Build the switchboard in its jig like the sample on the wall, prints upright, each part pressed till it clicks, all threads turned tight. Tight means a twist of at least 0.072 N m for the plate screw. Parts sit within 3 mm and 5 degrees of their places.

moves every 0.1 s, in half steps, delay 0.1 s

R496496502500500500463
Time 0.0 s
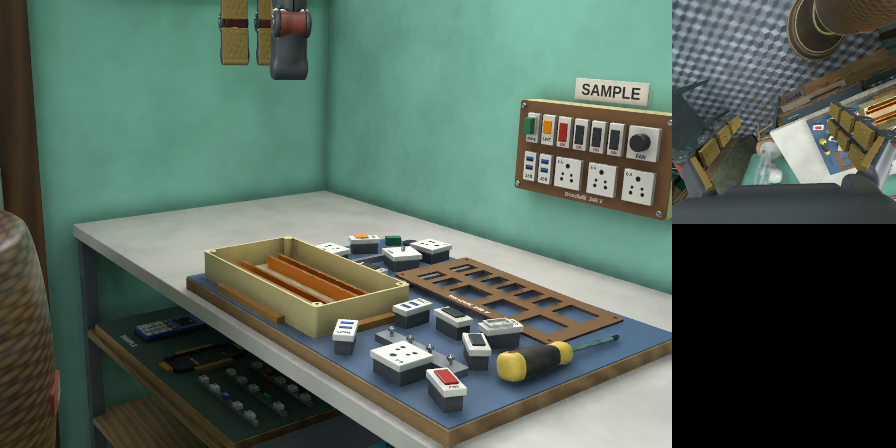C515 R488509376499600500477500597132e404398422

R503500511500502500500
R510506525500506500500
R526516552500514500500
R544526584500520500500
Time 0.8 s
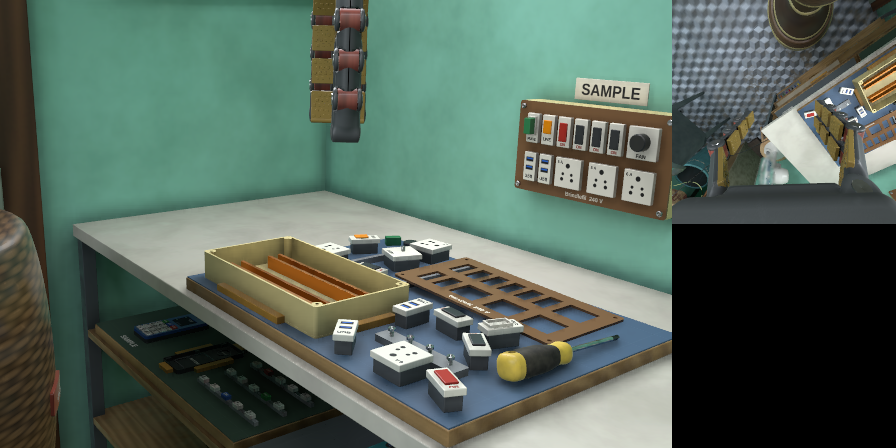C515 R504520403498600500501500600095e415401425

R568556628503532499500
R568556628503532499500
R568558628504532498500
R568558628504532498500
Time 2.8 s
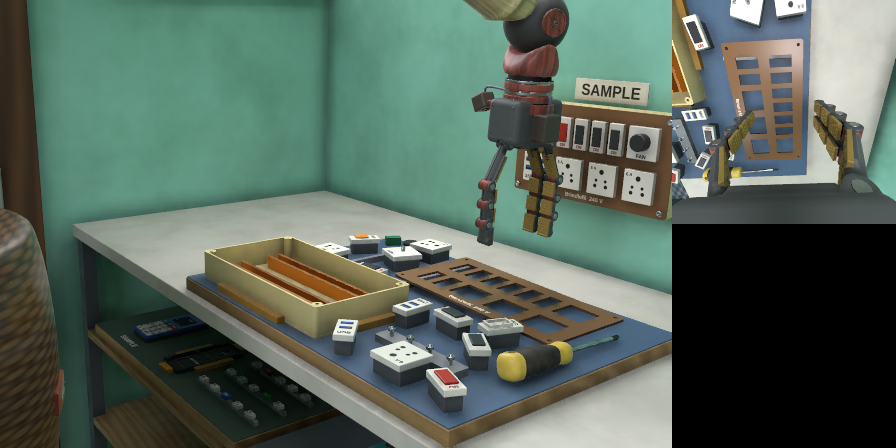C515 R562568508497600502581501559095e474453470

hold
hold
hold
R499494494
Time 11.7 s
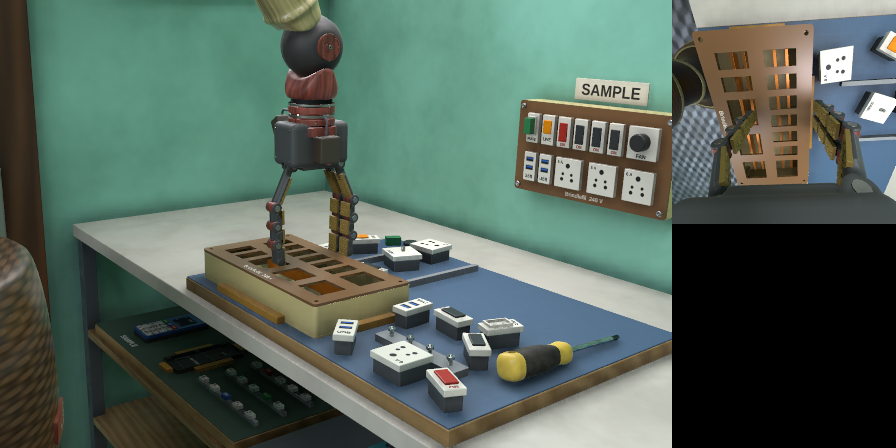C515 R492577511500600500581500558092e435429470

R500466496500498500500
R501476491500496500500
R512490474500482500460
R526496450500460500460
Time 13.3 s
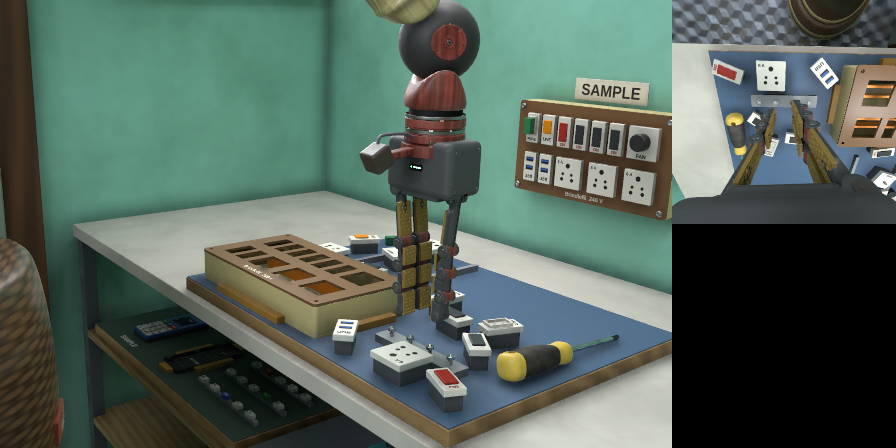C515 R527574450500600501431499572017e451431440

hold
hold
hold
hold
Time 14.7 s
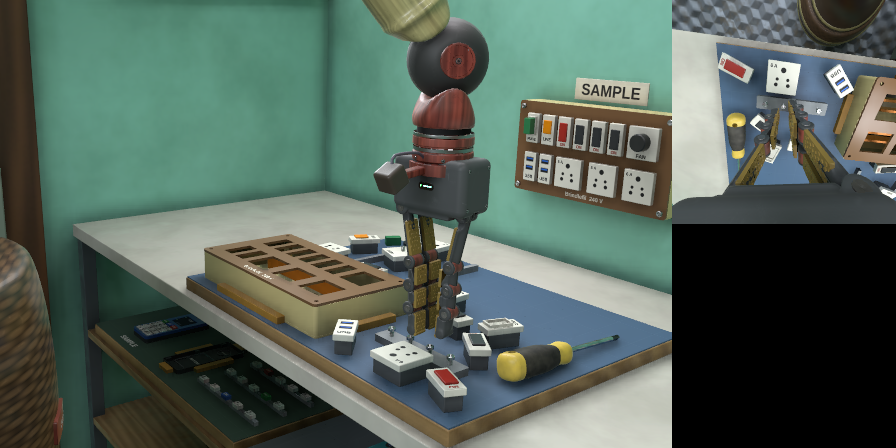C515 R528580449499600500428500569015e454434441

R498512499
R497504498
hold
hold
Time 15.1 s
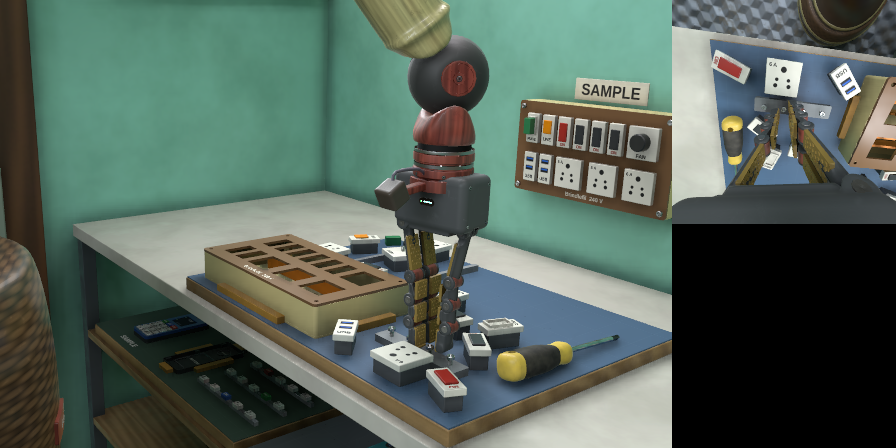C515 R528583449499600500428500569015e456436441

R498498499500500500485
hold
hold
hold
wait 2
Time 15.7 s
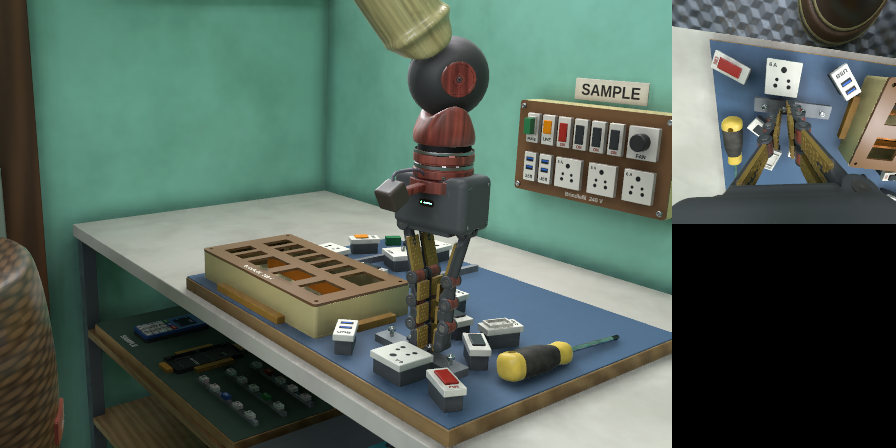C515 R528583449499600499428500569008e456436441

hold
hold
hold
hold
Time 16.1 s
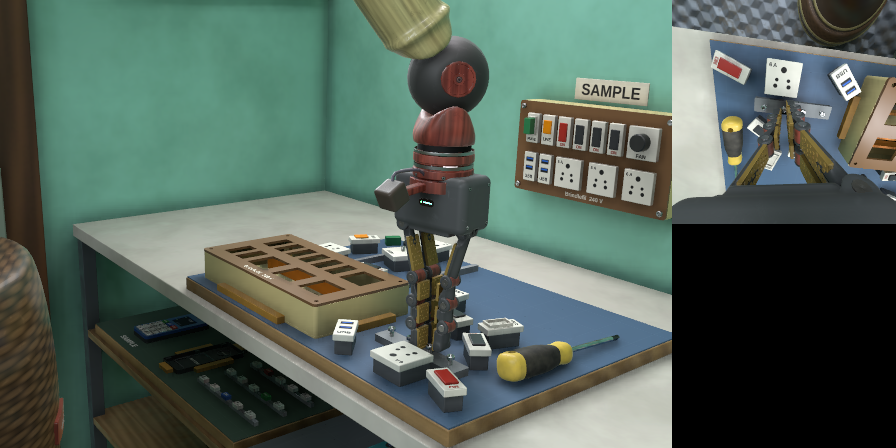C515 R528583449499600500428500569007e456436441

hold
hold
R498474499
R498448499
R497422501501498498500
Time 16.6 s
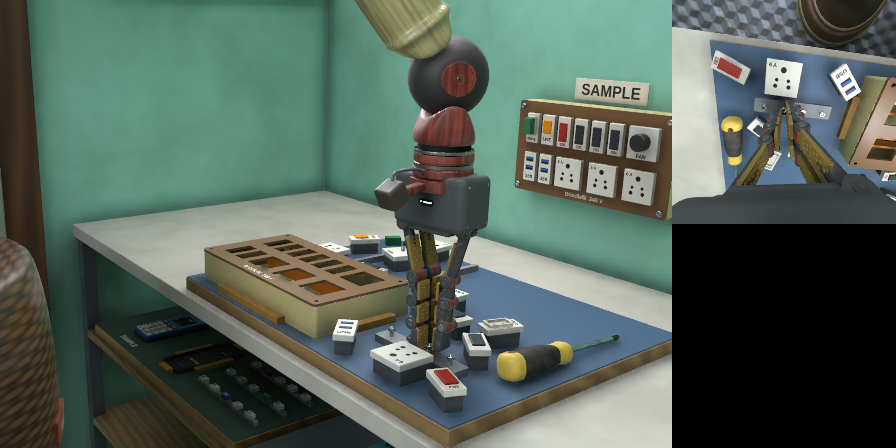C515 R528580449499600500428500569007e454434441

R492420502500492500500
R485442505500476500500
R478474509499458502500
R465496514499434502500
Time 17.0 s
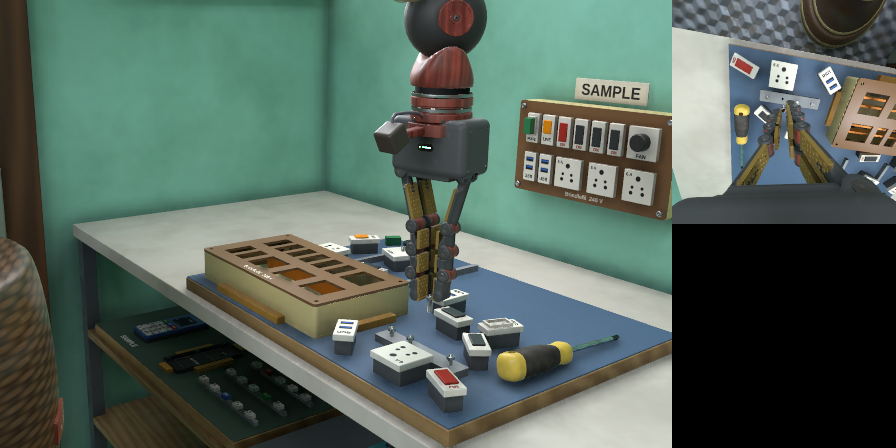C515 R526567450500600500421500561007e447428441

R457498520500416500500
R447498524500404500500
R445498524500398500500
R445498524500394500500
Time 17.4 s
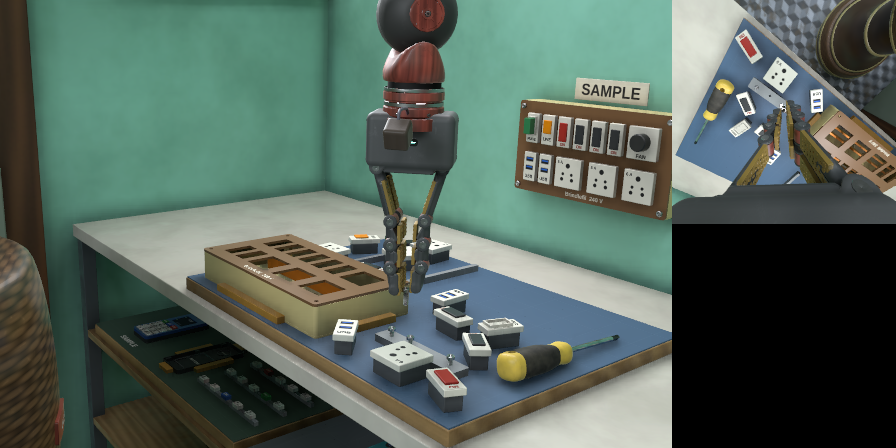C515 R519567454500600499401500515007e443425442

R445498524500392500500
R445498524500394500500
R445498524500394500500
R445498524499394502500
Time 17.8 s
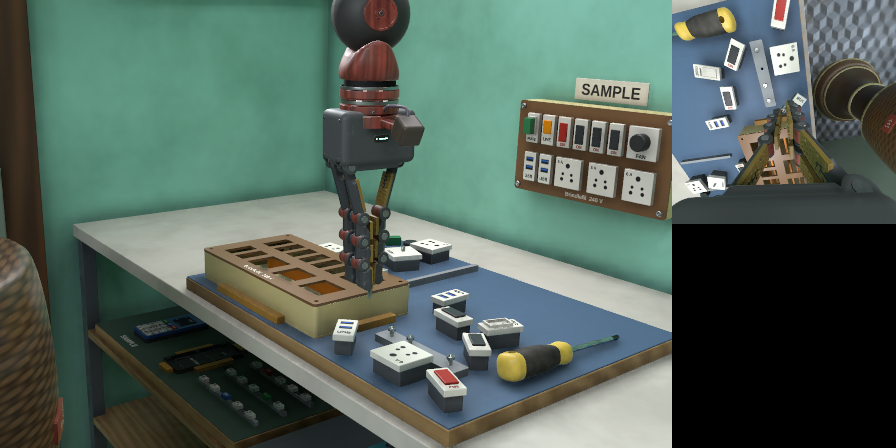C515 R508567459501600500417500444007e436422444

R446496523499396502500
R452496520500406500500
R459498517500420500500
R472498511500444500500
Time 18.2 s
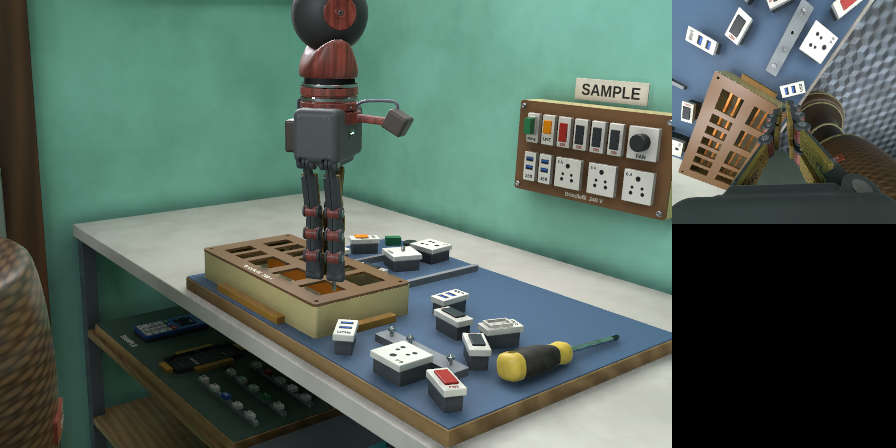C515 R497567464501600499474500404007e429419445

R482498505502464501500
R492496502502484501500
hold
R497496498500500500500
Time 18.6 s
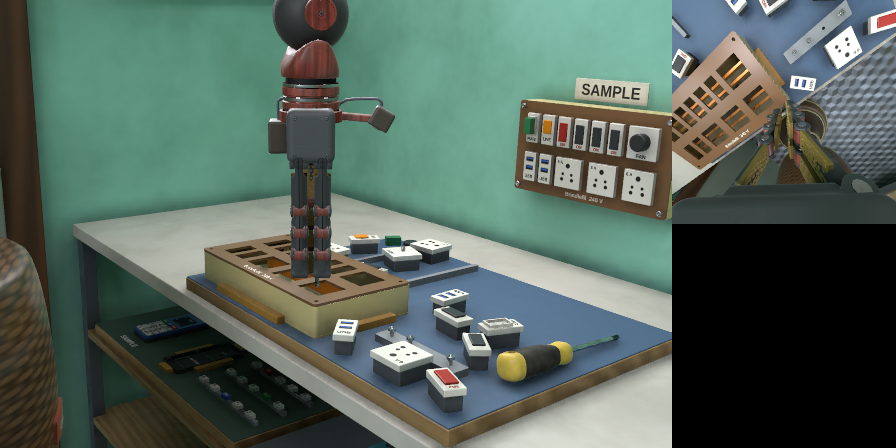C515 R493568466500600500503500400007e427419446

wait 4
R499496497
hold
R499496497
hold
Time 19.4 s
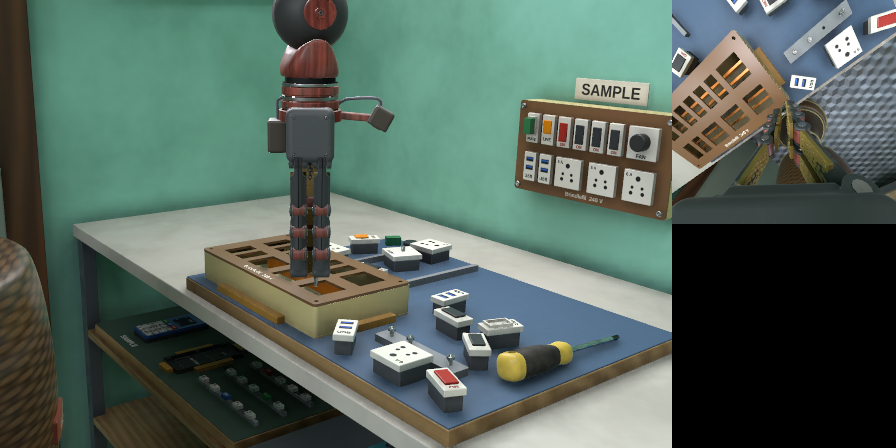C515 R493567466500600500503500400007e427418446

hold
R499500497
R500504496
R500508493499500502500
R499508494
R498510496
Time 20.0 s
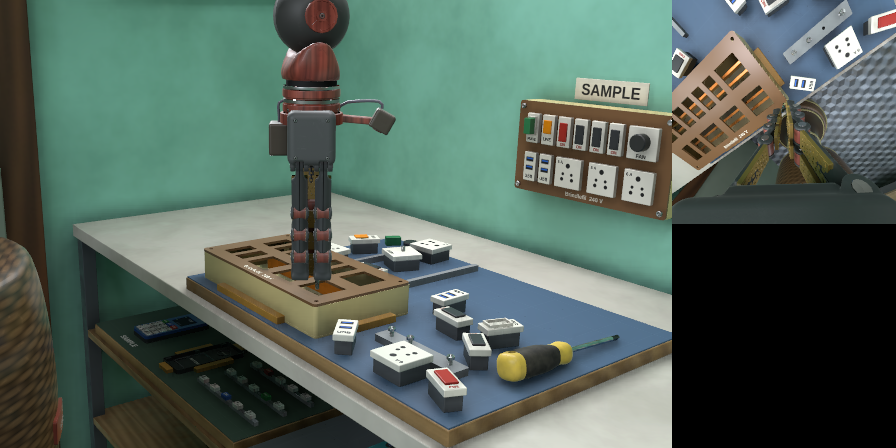C515 R494569465500600500503500400007e428419446

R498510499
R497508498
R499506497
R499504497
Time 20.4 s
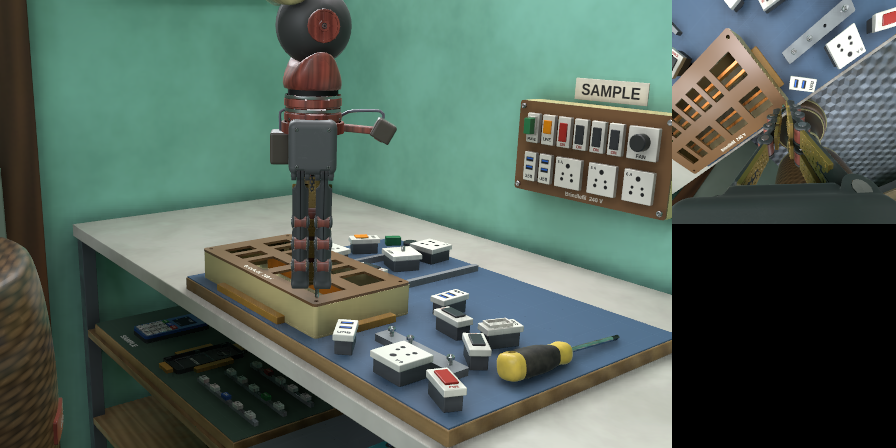C515 R494571465500600499503499400007e430420447

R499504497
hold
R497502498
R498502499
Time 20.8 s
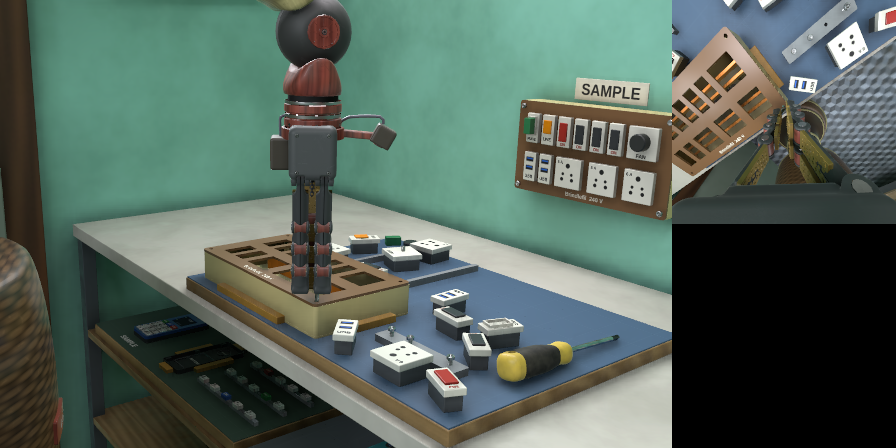C515 R494572465500600499503499400007e431421447

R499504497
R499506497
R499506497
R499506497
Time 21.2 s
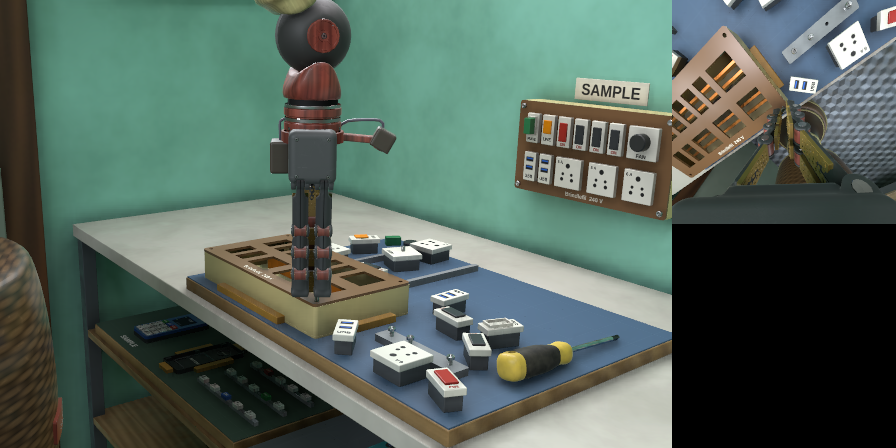C515 R494574465500600499503499400007e431421447

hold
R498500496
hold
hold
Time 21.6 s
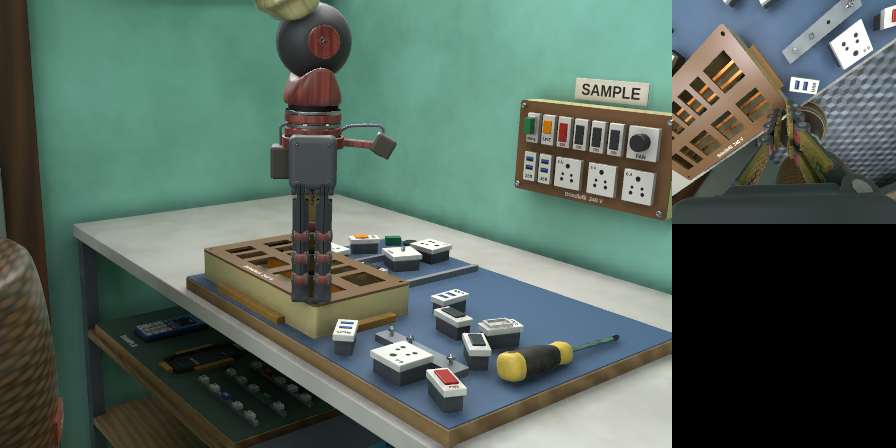C515 R494575465499600499503499400007e432422447

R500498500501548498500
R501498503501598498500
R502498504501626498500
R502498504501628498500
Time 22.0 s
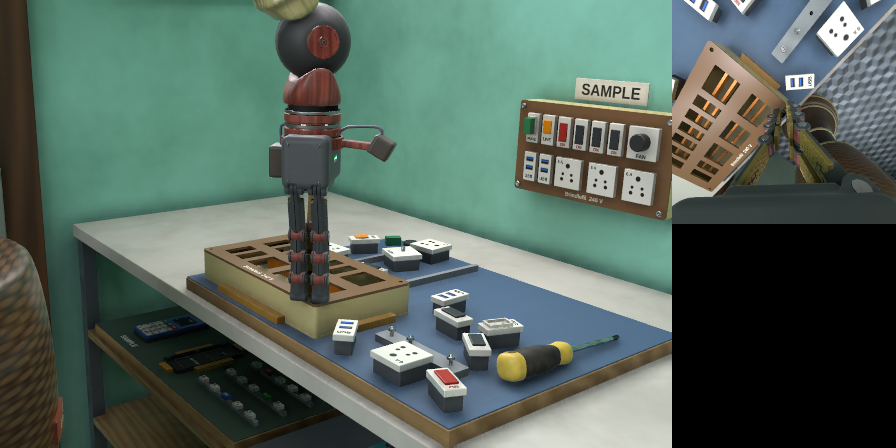C515 R494575466500600499462499408007e432422448

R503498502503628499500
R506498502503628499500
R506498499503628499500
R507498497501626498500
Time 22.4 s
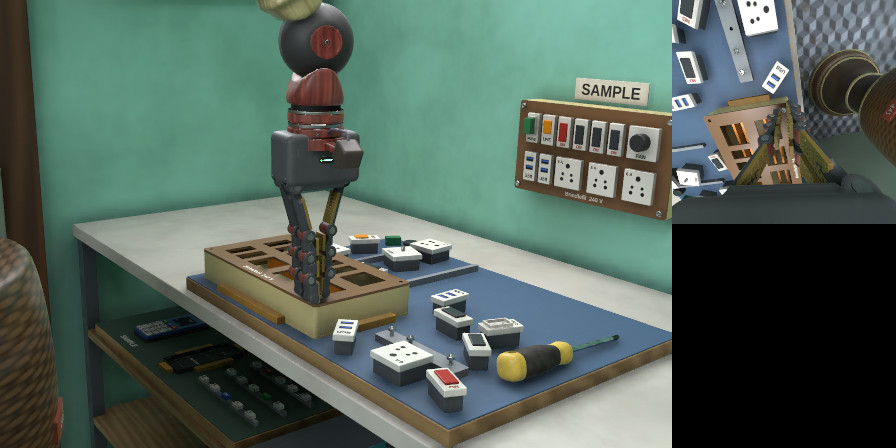C515 R495575467500600500404500472007e433423448

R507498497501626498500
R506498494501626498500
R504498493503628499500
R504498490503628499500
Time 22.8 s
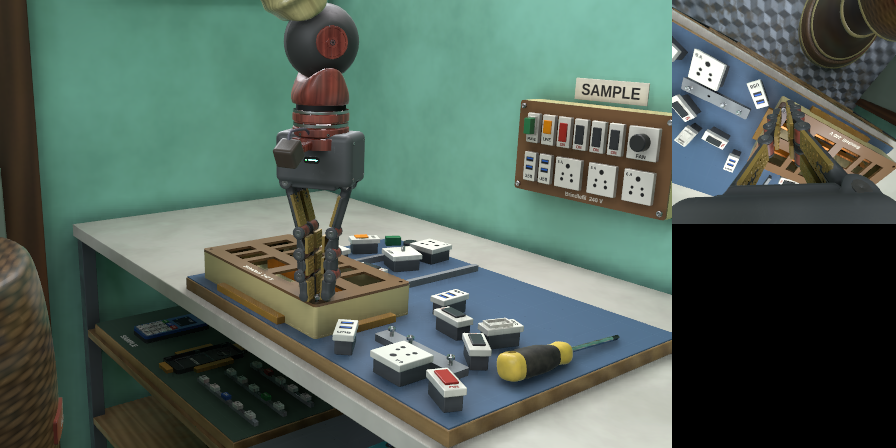C515 R496575467500600499412500547007e434423448

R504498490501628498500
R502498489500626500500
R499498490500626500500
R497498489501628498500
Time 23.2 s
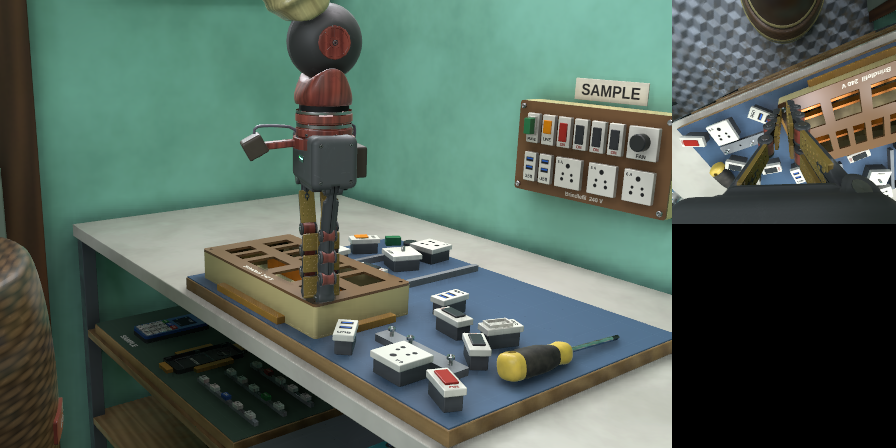C515 R497575466500600500481500598007e434423447

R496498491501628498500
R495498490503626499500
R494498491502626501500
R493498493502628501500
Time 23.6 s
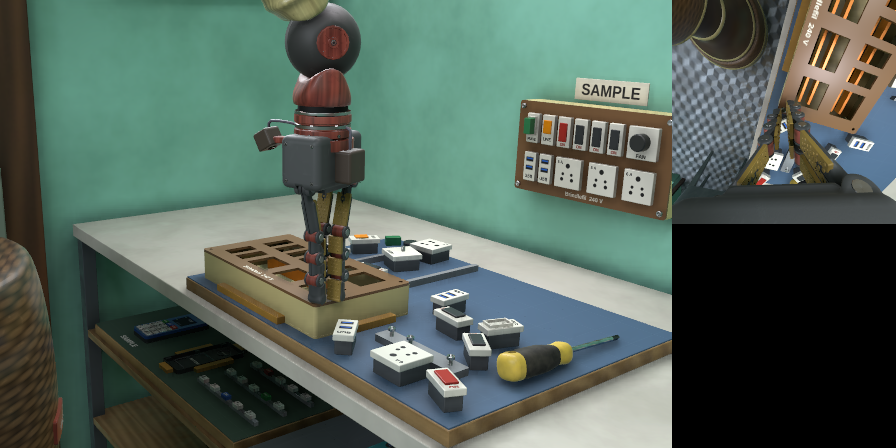C515 R497575464500600500564500577007e433423447

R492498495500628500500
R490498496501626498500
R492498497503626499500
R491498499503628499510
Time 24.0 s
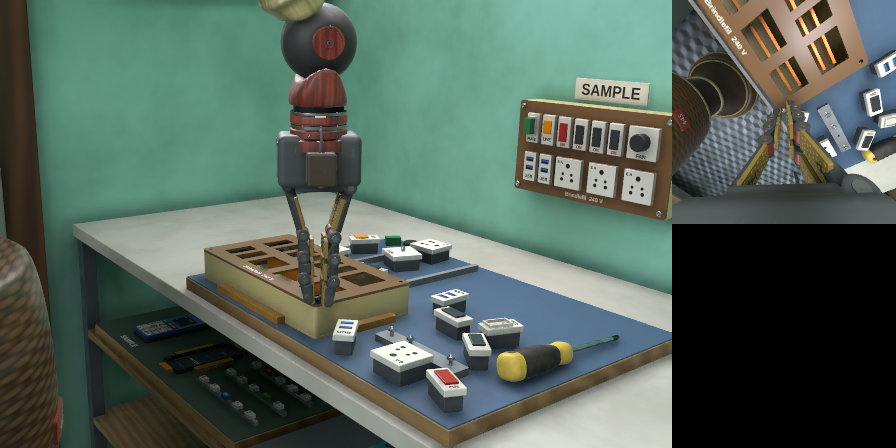C515 R495575464501600500599499489007e432422446

R493498500502628501508
R493498503500618500500
R496498500500578500500
hold
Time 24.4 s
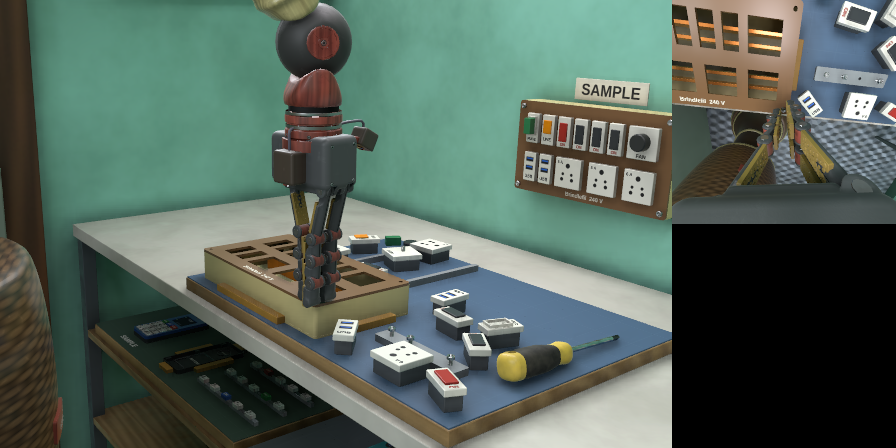C515 R494575464500600500564500423010e432422447

R498498499500506500500
hold
Re512496500
R499496497
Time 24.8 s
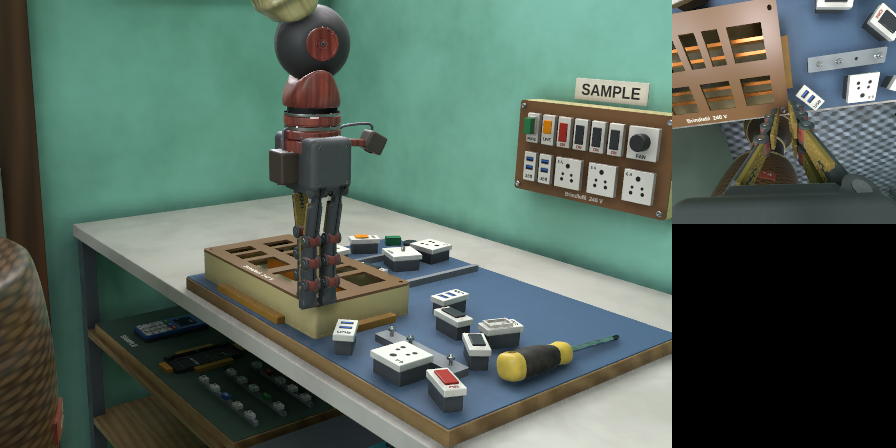C515 R494575464500600499552499415015e432422447

hold
hold
hold
R499484497
R501474498500496500500
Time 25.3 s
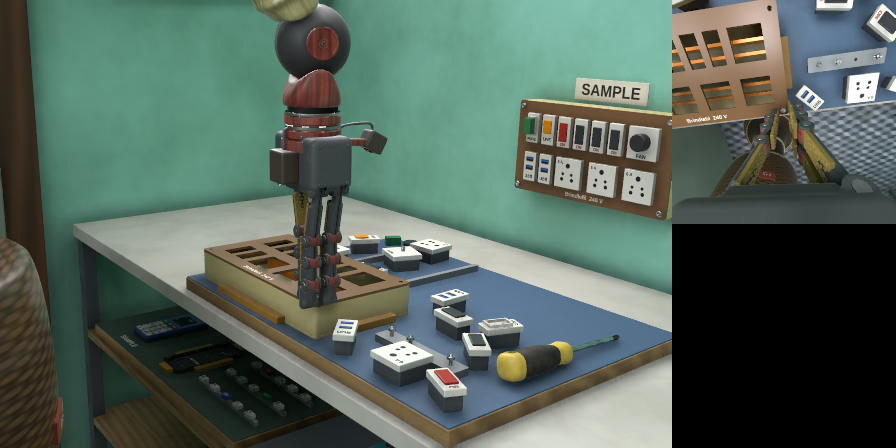C515 R494575464500600499553499415015e432422447

R509476494501486498500
R518490490500470500500
R535496482500448500500
R550498477500428500500
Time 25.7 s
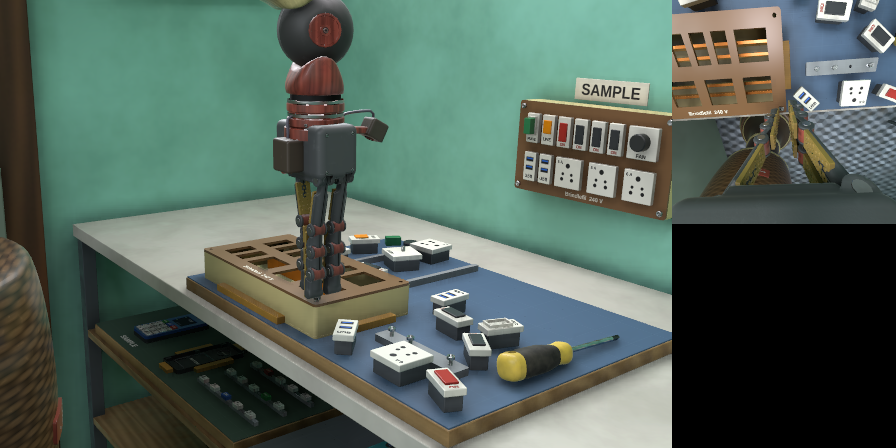C515 R496572463500600499564499423015e433421446

R560498472500412500500
R566500470500402500500
R569502470498396499500
R567506469498398499500
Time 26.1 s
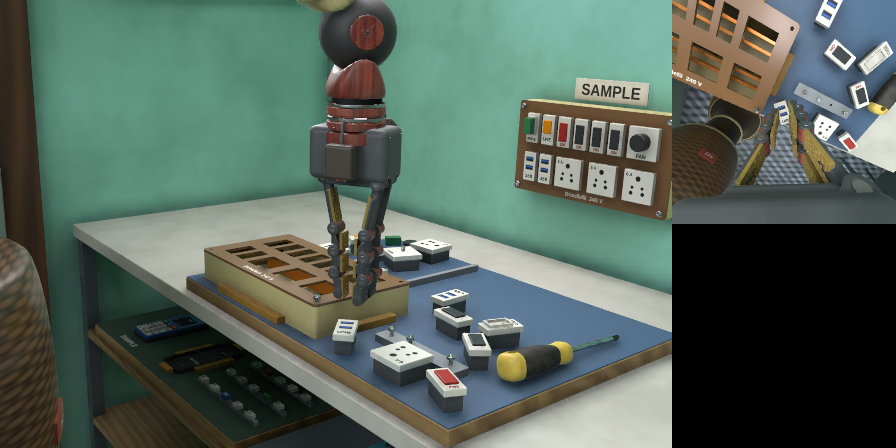C515 R507572459500600500594500467015e439424444

R560506472498410499500
R550504477499424497500
R534500484499446497500
R519500488499466497500
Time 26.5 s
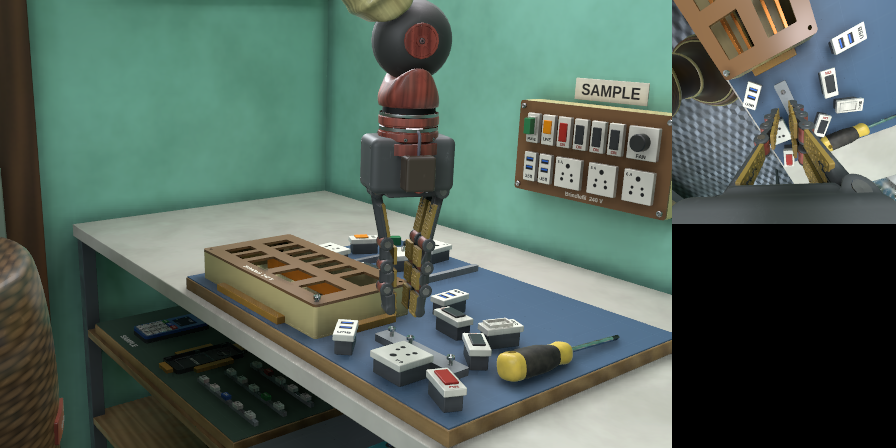C515 R520574453500600500596500529015e447429442

R508498495500484500500
R501498498500494500500
hold
hold
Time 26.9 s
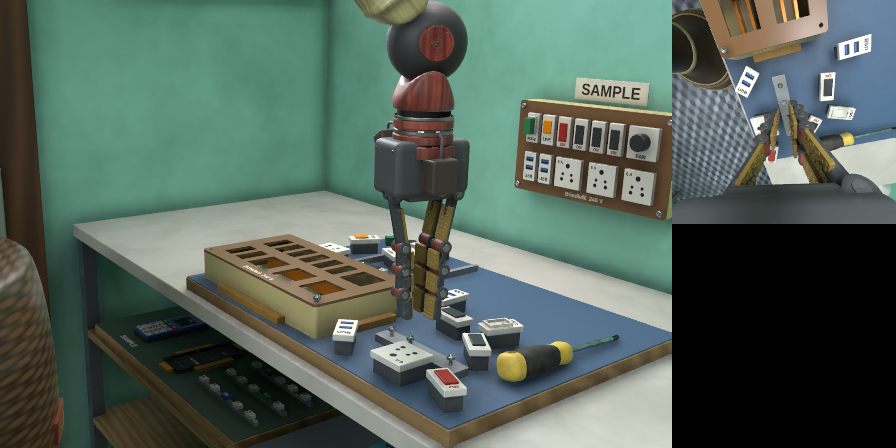C515 R523574452500600500590500544015e449430442

hold
hold
R499508502
R498518503499500502500
R498526503
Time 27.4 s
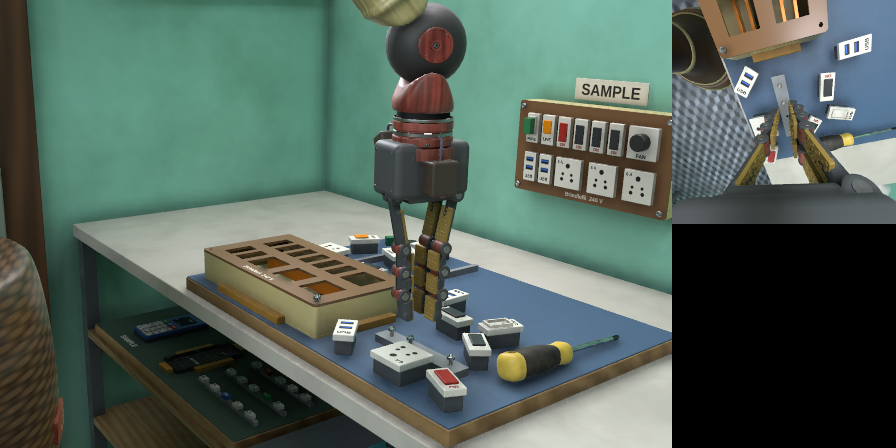C515 R523576452500600500590500544015e449430442

R500524500
R498524499
R498518496
R497512498
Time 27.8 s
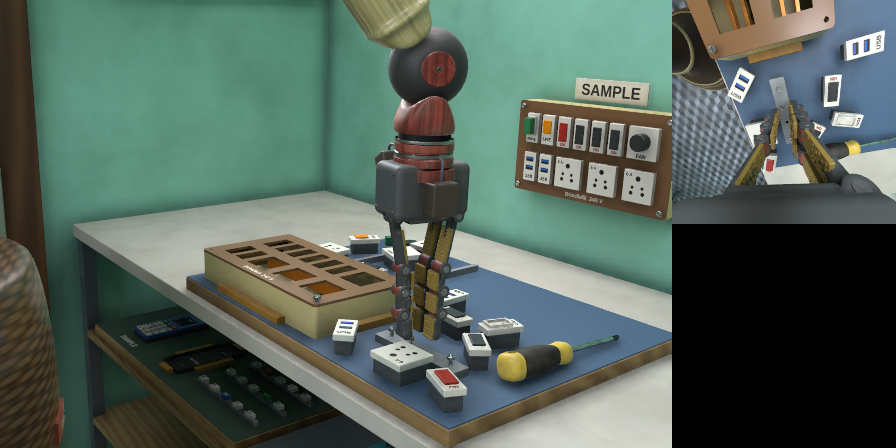C515 R523581453499600499590501544015e452434443

R498506499
R498502499
hold
R497498498500500500485
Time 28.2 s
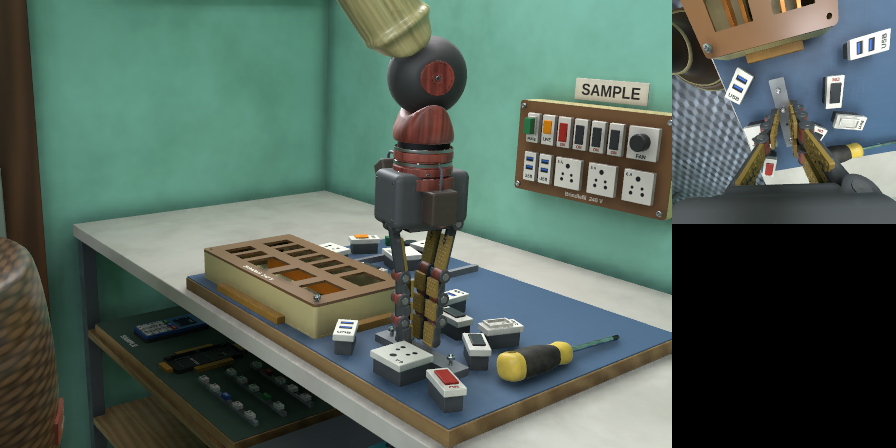C515 R523583453499600499590501544015e453435443

hold
R498496499
hold
hold
hold
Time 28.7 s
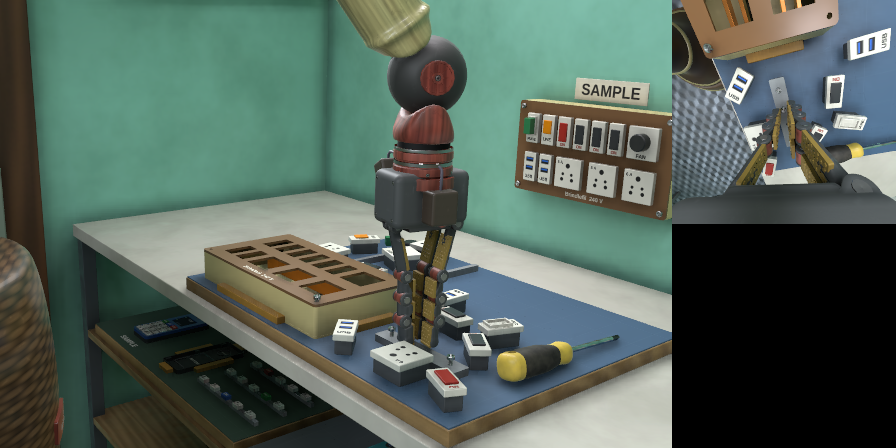C515 R523583453499600499590501544008e453435443

hold
hold
hold
hold
